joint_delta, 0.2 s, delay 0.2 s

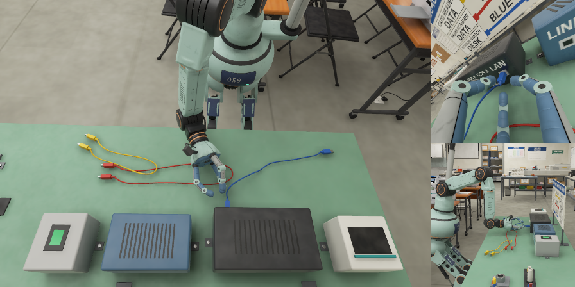R joints 26 56 113 132 83 -19, 557 -100 59, 92 36 -14, 3 -42 -91, 30, tips 0 -23 146, 19 12 146, -20 12 146. Torso joints 230. Base. Camera 806 -148 713, -53 6 -85, 2 100 6

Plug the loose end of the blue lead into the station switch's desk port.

R540457533324557344501t500500500i500500500m500500500 B500500500
